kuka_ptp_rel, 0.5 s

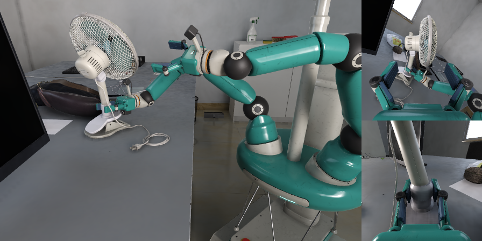R joints 48 31 90 -71 -64 -146, 603 -535 96, 98 16 8, 16 -99 0, 39. L joints -37 35 82 103 31 90, 531 -245 321, 34 -94 5, -81 -27 52, 96. Torso joints 288. Camera 997 373 429, -61 -70 -38, -75 66 0

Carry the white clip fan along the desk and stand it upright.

R: PTP_REL {A1 -3.21, A2 -3.47, A3 9.38, A4 5.32, A5 0.40, A6 -6.65}
R: GRIP(0.5)
L: PTP_REL {A1 0.02, A2 -0.22, A3 0.73, A4 0.84, A5 0.15, A6 -0.97}
